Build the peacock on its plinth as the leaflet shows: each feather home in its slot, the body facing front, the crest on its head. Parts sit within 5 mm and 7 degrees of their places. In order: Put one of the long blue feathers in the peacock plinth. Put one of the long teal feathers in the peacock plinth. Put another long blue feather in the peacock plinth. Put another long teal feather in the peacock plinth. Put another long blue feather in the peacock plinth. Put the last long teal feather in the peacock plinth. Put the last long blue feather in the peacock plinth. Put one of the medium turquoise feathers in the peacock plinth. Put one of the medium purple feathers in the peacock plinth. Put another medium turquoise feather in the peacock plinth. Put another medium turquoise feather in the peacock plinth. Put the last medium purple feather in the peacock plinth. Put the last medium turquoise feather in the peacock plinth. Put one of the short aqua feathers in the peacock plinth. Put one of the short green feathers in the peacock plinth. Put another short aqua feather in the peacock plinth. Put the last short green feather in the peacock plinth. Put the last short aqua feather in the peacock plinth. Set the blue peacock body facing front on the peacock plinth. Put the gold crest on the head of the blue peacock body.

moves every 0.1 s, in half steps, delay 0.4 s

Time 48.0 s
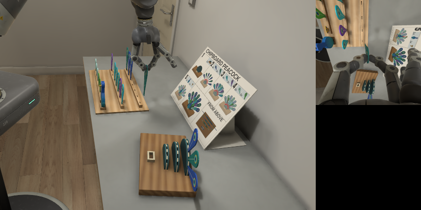C532 R505615512511599503597488523000t500487675i530610669m500508678r470609668e430506450

R543480405498508501500
R543482405498508501500i500495502r500495502
R543482405498508501500
R543484405500508500500i500495502
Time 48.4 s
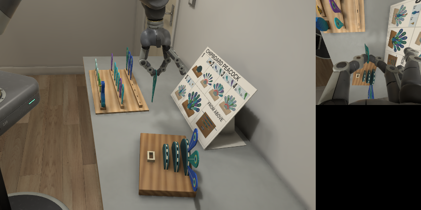C532 R515610491512599502598488518000t500487675i530602673m500508678r470600674e429503441

R543484405500508500500
R543484405498506501500
R542486408498506501500
R544486407500508500500
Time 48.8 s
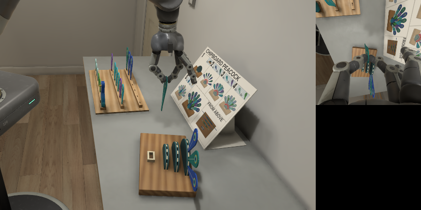C532 R524606470511599502599489512000t500487675i530597675m500508678r470595676e431503434

R543488405500506500500
R540490409500504500500
R535494421500504500500
R529500435499504498500
